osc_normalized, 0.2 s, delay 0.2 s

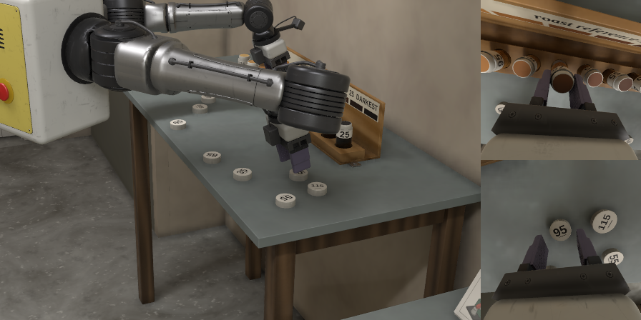R 356 -407 864, 21 -12 -97, -49 -87 0, 51. L 667 -150 920, 31 -18 -93, -49 -87 0, 34. Base. Camera -882 -1201 1518, 73 55 -41, 61 -79 1

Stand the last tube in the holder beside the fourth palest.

[0.001, 0.000, -0.021, 0.000, 0.000, 0.000, -0.08, 0.000, 0.000, -0.019, 0.000, 0.000, 0.000, 0.40, 0.000, 0.000, 0.000]
